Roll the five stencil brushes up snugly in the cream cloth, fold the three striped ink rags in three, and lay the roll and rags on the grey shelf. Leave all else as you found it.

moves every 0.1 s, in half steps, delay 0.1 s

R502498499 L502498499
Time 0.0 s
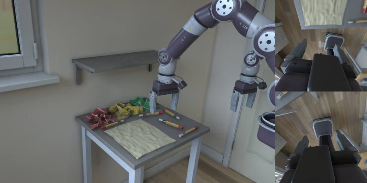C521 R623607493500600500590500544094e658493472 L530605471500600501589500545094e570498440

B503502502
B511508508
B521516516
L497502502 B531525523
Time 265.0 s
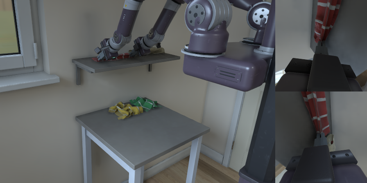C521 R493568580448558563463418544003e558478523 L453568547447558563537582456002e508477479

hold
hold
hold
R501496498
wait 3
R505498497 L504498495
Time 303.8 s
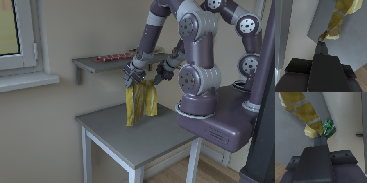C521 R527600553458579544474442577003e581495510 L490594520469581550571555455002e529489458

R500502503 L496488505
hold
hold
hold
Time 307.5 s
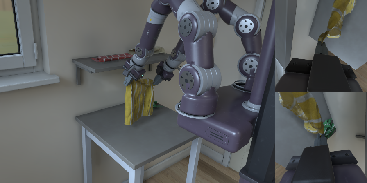C521 R527601553459580544471443576003e581495510 L489593520465583544568555451002e529487462

R507506498500492494500 L501508493480494514500
R507506498501492493500 L502506491478494516500
R507506495499492492500 L504506493478494516500
R507506495499492492500 L504506493477492514500
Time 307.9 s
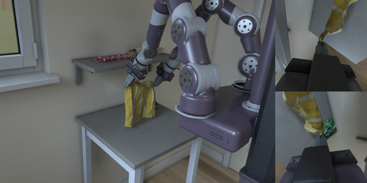C521 R528603553460582541463444575003e580495511 L489595519455584530565554446002e532488467

R505506497500494494500 L501506493478492513500
R505506497500494494500 L501504493481494513500
R505504497500494494500 L504504493481494513500
R505502497500494494500 L502502494486496509500
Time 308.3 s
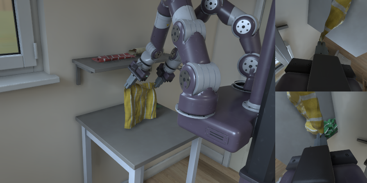C521 R529604553462584539457447573003e579495512 L490596518447583515563551441002e534491473

L502502494492498506500
R503500497501498498500 L503500497495498503500
hold
L501498498500500500500
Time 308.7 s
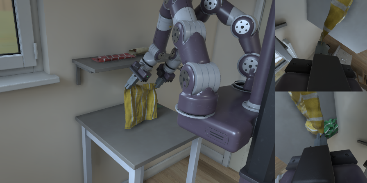C521 R529605552463585538454448572003e579495512 L490597517443582508562549439002e535492475

hold
hold
hold
hold
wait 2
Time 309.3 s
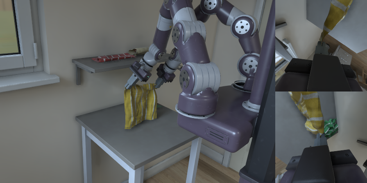C521 R529605552463585538454448572003e579495512 L490597517443582508562550439002e535492474

R504502495498500499500 L502504494501500498500
R508508491497498497500 L506510490503498497500
R512516486497498495500 L513518482502498494500
R517522483495498493500 L518526479504496490500
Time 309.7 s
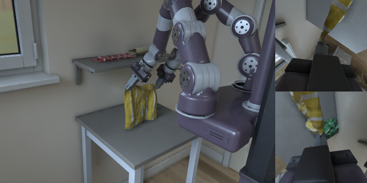C521 R530606551464586537453449572003e579496512 L491598516444583509563549440002e535492474

R521528479494498492500 L522532474503496487500
R522528477494496492500 L522534472503494487500
R522530474492496491500 L522534472503494487500
R522530474492496491500 L523534470503494487500
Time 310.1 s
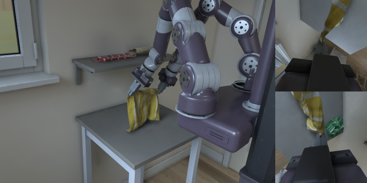C521 R534612547468589533449455573003e577498513 L495605511451587509569545444002e534493475

R524530476492498491500 L523534470503496487500
R524528476494498492500 L523534470503494487500
R522528474492498493500 L523534470505494488500
R521528476491498492500 L525534471505494488500
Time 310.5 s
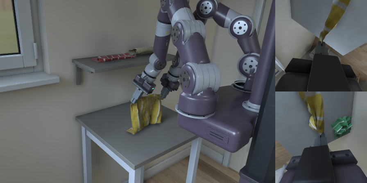C521 R539619542474592527445462574003e575501514 L500613506458590510575540448002e532495477

R522528477492498491500 L523534470502494489500
R524528476494498492500 L523534470502494489500
R522528474494498492500 L523534470502494489500
R521526476492498493500 L525532471502494489500
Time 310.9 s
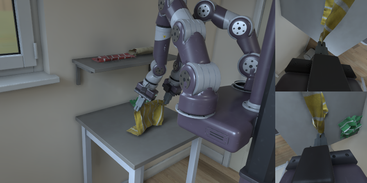C521 R543625538478595522442469575003e573504514 L504620500465593510580535452002e530499478

R524526476492498493500 L525532471502492489500
R524526476494498492500 L523532470502492489500
R522526474494498492500 L523532470504494490500
R521526476494498492500 L523532470502494491500
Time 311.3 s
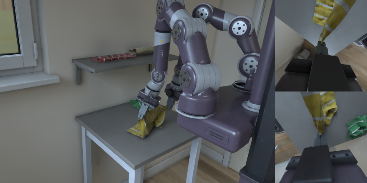C521 R547631533484597517439477576003e571508514 L509627494472595510585530457002e529504479

R521526476492498493500 L525530471501494490500
R524526476492500493500 L525530471502494489500e489526506
R524526476492500493500e496512502 L523532470502492489500e488528505
R522526474494498492500 L523532470501492490500
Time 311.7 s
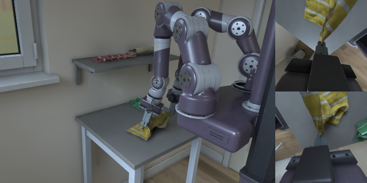C521 R552636528488599512438483577003e570512514 L514634489478597511589524461002e527509480

R522526474494498492500 L523532470501492490500
R522524477494500495500 L525530471502494491500
R522524477494500495500 L525530471502494491500
R522522477494498495500 L525530471501492490500
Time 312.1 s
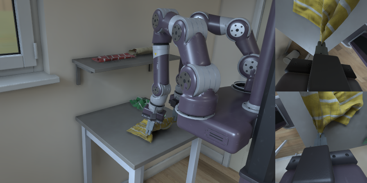C521 R556642523493599507437490577003e569517514 L519641483484598511592519466002e526516481

R521522476495498493500 L522530472501492490500
R518520479495500493500 L519526475501494493500
R514516483495500496500 L514518481500496494500
R512510489497500497500 L512512486501496496500
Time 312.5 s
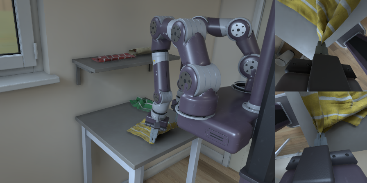C521 R559647518497600503436496577003e569521512 L523647478490599511595513470002e525522482

L507506492
hold
hold
hold
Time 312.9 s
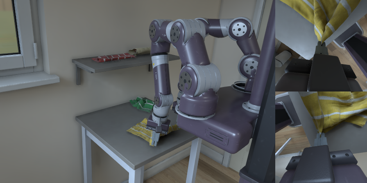C521 R560648518498600502436497576003e569521512 L524649477491599511595512471002e524523482

hold
R501502498498500499500 L498500499497500500500
R500506500495500496500 L498504499494500498500
R499512502492500493500 L498508499491500495500
R497514503491500492500e479516521 L500512497492500493500
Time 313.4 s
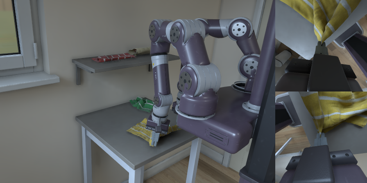C521 R560649518500600500436500577003e568523514 L524650476493599509595510471002e523524482

R497516503494500495500 L500514497495500496500
R497516503 L501514496497500497500
R499518504 L501516496
R499516504501500498500 L503514497
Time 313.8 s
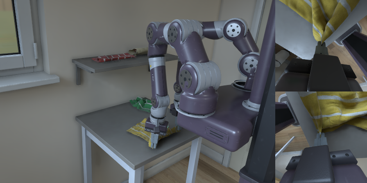C521 R559652518503600496436505576003e566526516 L524653476496600505595506470002e522526483

R499512504 L503512497
R500508503500500500511 L500508497500498500512
R502504501 L500504497
hold
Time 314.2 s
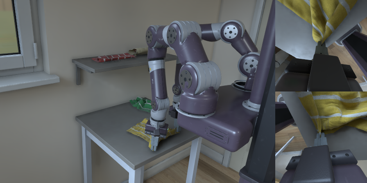C521 R559655519503600496436505576014e565529517 L524656476496600505596505471014e521530484

hold
R501498498500500500512 L500498500500500500512
L500496500
R500494500500500500506 L500494500502500501506
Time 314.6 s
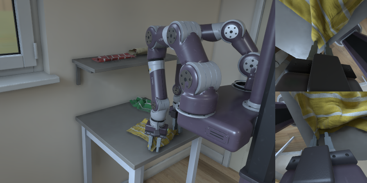C521 R559655519503600496436505576026e565529517 L524656476496600505596505471026e521529484

R502486501 L501486498
R503476503502500501506 L497476497500500500506
R503466508 L491464498
R504458514 L486458498
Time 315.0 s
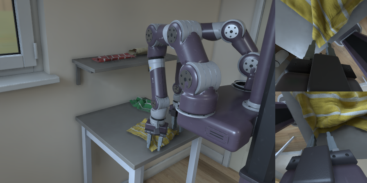C521 R559651520503600496436505576038e566524518 L524652476496600505596506471038e521524482

R503456518 L483458498
R504462517 L483462498
R504476511 L489476501
R503492503500500500503 L497492500499500502503
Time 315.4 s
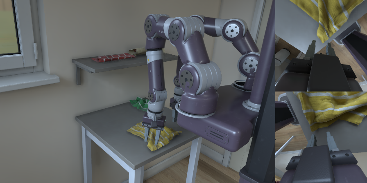C521 R559643524503600496436505576038e567517520 L520644476496600505596506471038e519517478

L500498500
hold
hold
hold
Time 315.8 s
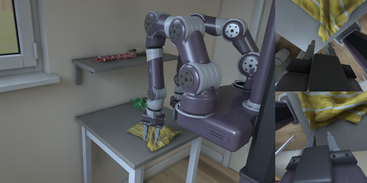C521 R559643524503600496436505576041e567517520 L520644476495600505596506471041e520516478

hold
hold
R498500499
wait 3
R497498500500502500500 L499498504498504499500
R493498502 L498498511497508497500
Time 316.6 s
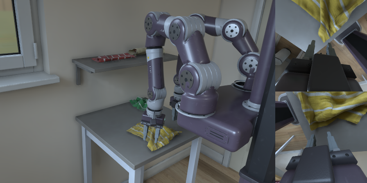C521 R559643524503600496436505577041e567517520 L520644476495600505596506471041e520516478

R486498507502504501500 L494498522495512496500
R481496510503504503500 L491496529494514495500
R478496510504506501500 L488496535494516495500
R478498510504508501500 L487498539495518496500
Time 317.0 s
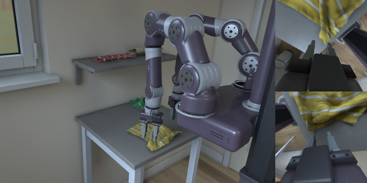C521 R556643525502600497438503578041e565517520 L518643481499600501593501463041e519516479

R477498509503508503500 L486500541498520499500
R475498510503508503500e496502502 L486500544500522500500e506508502
R477498509503508503500e488502505 L487502542500520500500e507510501
R478500507502508501500e489504504 L486502541500520500500e503510505
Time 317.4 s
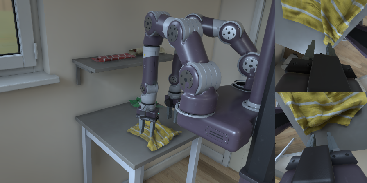C521 R550643528501600500443501582041e563518520 L515644490500600500586500449041e520517480

R477502509502508501500e490506502 L485502542502518501500e498510511
R477504509502508501500e493510502 L486506541502516501500
R478506507502510501500e490514502 L486506541502514501500
R479510506502510501500 L487510536500512500500
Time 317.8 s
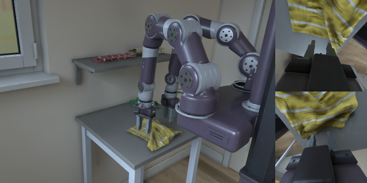C521 R545644530500600500448500585041e561519520 L512645499500600500579500439041e520520483

R479512506502510501500 L485514535502510501500
R483512504500508500500 L488518529502508501500
R487508502500506500500 L492514522502506501500
R490504502502504501500 L494508516
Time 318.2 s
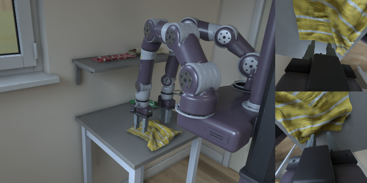C521 R541646531500600500453500589041e559523520 L509648506500600500575500433041e519525486

L498504509
hold
hold
R501500498
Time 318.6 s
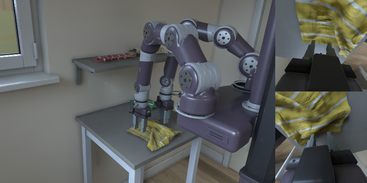C521 R540647531500600501455499589041e559523520 L508649508499600500574501433041e519526486

R501500498500500500496
R502502501 L501500498
R503506505500498500494 L504504498502500501497
R505512507500496500500 L506510500
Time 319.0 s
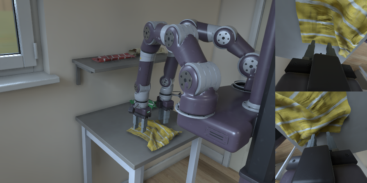C521 R540648532500600501454499589031e559524521 L508650507499600501574501433038e519526486

R505516507500496500500 L506514500
R503518505500496500500 L506514500500498500500
R503520503 L506514500
R502520501 L507514498
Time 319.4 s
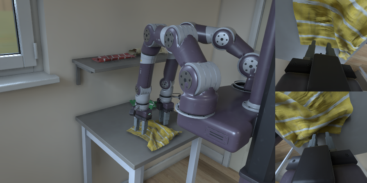C521 R541652533500600501452499588031e558528522 L509653508499600501575501434038e520529488

R501520498 L507514498
R500516497 L506512500
R500510497 L504508501
hold
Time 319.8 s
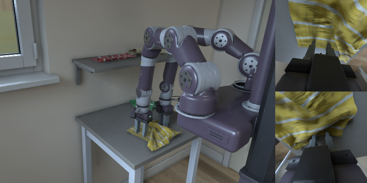C521 R541655533500600501452499588031e557531523 L510656508499600501575501434038e520531488

R501500498
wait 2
R501500498 L501500498
R501502498 L501502498
R501504498 L501504498
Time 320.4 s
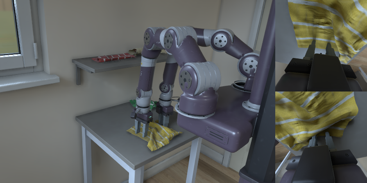C521 R541656533500600501452499588031e557531523 L510656508499600501575501434038e520531489

R501504498
R501504498 L501502498500498500500
R501504498500500500497 L501504498
L501504498
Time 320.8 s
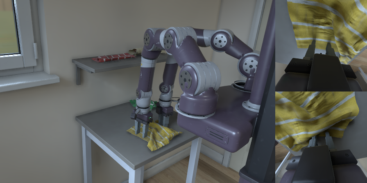C521 R541656533500600501452499588030e557532523 L510657508499600501575501434038e520533489

L500504500500500500497
R503504500500500500497 L500504500500500500493
hold
hold
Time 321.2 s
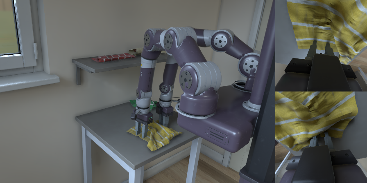C521 R541656533500600501452499588025e557532523 L511657508499600500575501434031e520533489

hold
R503504500502500501495 L500504500502500501494
hold
hold
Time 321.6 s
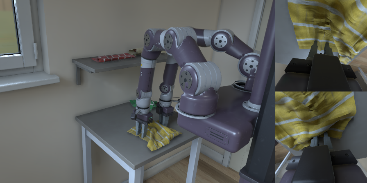C521 R541656533499600501452499588021e557532523 L510657508499600501575501434026e520533489

L500502500
R500504500501500498495 L500502500501500498495
hold
L500504500
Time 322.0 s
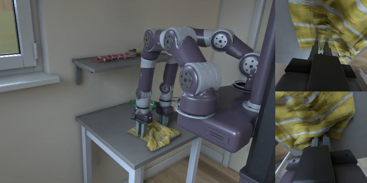C521 R541656533500600501452499588016e557532523 L510657508500600501575501434021e519533489

R502504501500500500500
R502504501500500500496 L501504498502500501494
hold
L501502498
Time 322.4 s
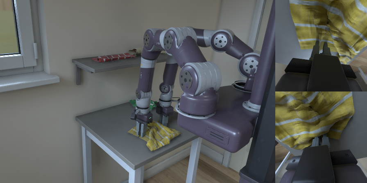C521 R541656533500600501452499588013e557532523 L510657508499600501575501434015e519533489

hold
R501504498500500500496 L501504498500500500495
hold
hold
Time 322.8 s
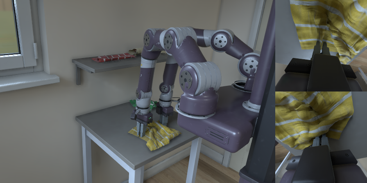C521 R541656533500600501452499588009e557532523 L510657508499600501575501434011e520533489

hold
R501502498500500500497 L500504500500500500497
L500504500500500500497
R501504498500500500503
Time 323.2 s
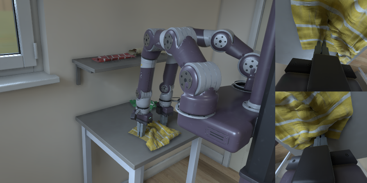C521 R541656533500600501452499588004e557532523 L510657508499600501575501434006e520533489

L501502498
R503504500500500500495
L501504498500500500495
R501504498
L501504498
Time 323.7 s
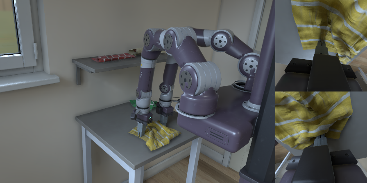C521 R541656533500600501452499588003e557532523 L510657508499600501575501434002e520533489

hold
hold
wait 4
R504500501500492500500 L498498496500506500500
R507496504500484500500 L492494493502514501500
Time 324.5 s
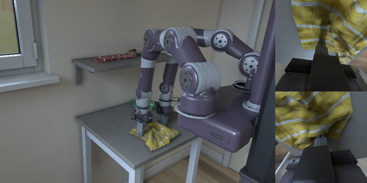C521 R541656533500600501450499587003e557532523 L510657507499600500574501433002e519533489

R510484506501476498500 L486484488502520501500
R511472509503474500500 L482470484502522501500
R508462509503480503500 L479460484502518501500
R505456507503490503500 L481454486503508503500
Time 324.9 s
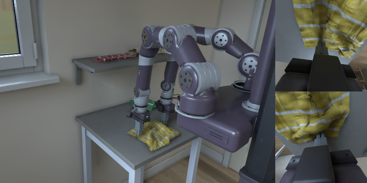C521 R542652535499600502437498578003e559527524 L506652505499600502564502423002e517527486

R503446505505496504500 L482448487505502504500
R500442506506500505500 L482442490506500505500
R499440504508500507500 L484440491506500505500
R497438503508500507500 L482438493508500507500
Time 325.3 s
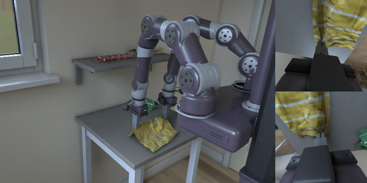C521 R542640536495600506436492577003e564517521 L502641503495600506564508423002e517517480

R495440503509500505500 L482440493508500507500
R490442505509500505500 L480442493508500507500
R487442502508500507500 L478442494508500507500
R482442500508500507500 L476442497508500507500
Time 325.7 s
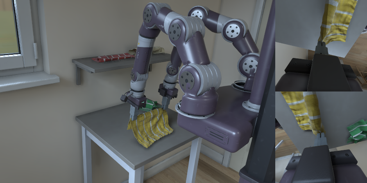C521 R540628537490599512437485576003e569507516 L498628502491599512563515424002e518506473

R479444500508500507500 L476442497508500507500
R477444499509500505500 L476444497508500507500
R476442497509500505500 L476442497506500508500
R476442497508500507500 L473442498506500508500
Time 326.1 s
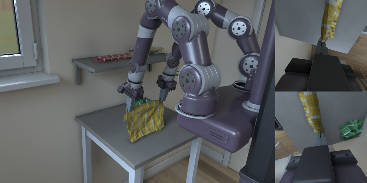C521 R535616537486597518437477575003e574499511 L493616502486597518562523425002e520498465

R476444497508500507500 L476444495508500507500
R479444497506500505500 L476444495508500507500
R479442497506500505500 L476442495506500505500
R479442497506500505500 L476442495506500505500
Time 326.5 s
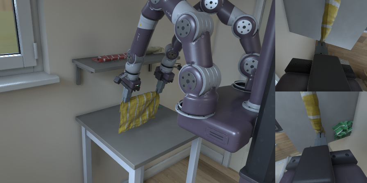C521 R530604536481596522438471573002e579493506 L488604501482596523561529426002e523491458

R477444496507502504500 L476442495506500505500
R477444496507500504500 L474444493505500507500
R476442495506500505500 L474444493505500507500
R476444495505500504500 L475444492506498505500
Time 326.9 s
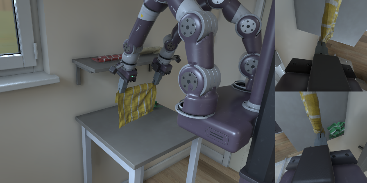C521 R525593536478594526439466572002e582490503 L483594500479594527559534427002e525487452

R476444495505500504500 L474442493505498504500
R476444495506500502500 L474444493505500504500
R476446495506500502500 L477448493503500505500
R478452494505500504500 L478452494503500505500
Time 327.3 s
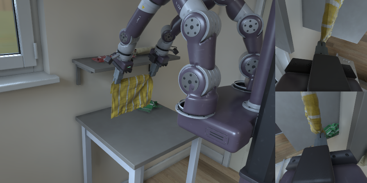C521 R519581534476592530441461571002e585485499 L477581499476592530559539429002e529482445

R484464494 L484462494503500503500
R490476496503500503500 L490474496
R496486499 L494486498
hold
